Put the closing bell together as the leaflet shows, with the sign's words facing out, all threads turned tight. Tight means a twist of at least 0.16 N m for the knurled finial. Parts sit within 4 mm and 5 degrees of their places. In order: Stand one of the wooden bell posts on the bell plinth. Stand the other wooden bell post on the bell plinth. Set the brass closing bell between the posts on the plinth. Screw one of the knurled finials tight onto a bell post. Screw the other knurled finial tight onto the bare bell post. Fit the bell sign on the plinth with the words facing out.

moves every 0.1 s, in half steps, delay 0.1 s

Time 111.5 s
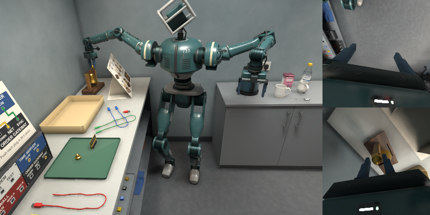C529 R348640693500600503597501474035e420571674 L617629511499600500595500469110e654571576

R500502502500398500500
R500500500500398500500
R500498500502400500500
R500500500502398498500
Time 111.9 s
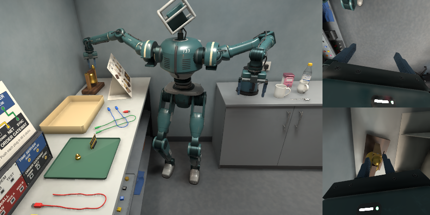C529 R348640693499600502587499549035e421573676 L617629511499600500595500469110e654571576

R500500500502398498500
R500500500502398500500
R502500500500400500500
R502500500500402500500
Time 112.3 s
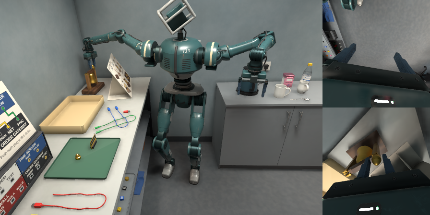C529 R348640693500600502528498596035e422575678 L617629511499600500595500469110e654571576

R500500500502400500500e500516510
R500500500502398498500
R500502500502400498500
R500502500500400500500
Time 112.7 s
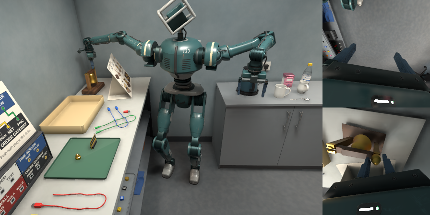C529 R348640694500600503454497589035e422578679 L617629511499600500595500469110e654571576

R500500500500398500500
R500498502502398500500
R500500500502398500500
R500502500502398498500
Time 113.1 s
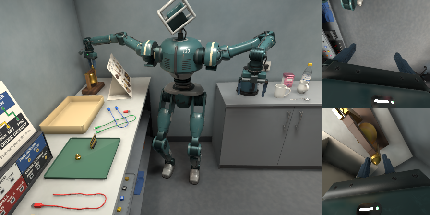C529 R348640694499600503405498532035e423580680 L617629511499600500595500469110e654571576

R500500500500398498500
R500500498500400498500
R500500500502400500500
R500500500502400500500
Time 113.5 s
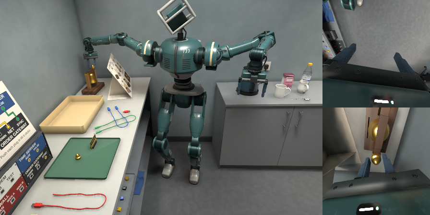C529 R348640693500600503410501457035e423581681 L617629511499600500595500469110e654571576

R500500500500422500486e500510504
R500500500500460500500
R500500500500514500500
R500500500500564500500
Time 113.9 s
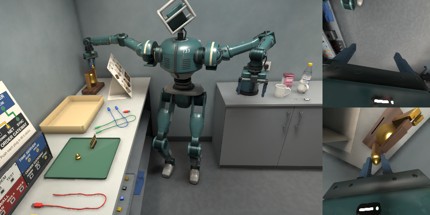C529 R348640694499600502426501433027e423582681 L617629511499600500595500469110e654571576

R500500500500592500500
R500500500498602500493
R500500500498602500504e502498498
R500500500498600502500
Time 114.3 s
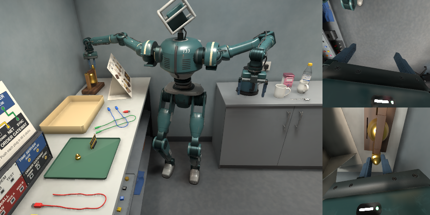C529 R348640694500600503400500500026e422581680 L617629511499600500595500469110e654571576

R500500500498600502500
R498500500500604502500
R498500500500602502500
R498500500500600502500
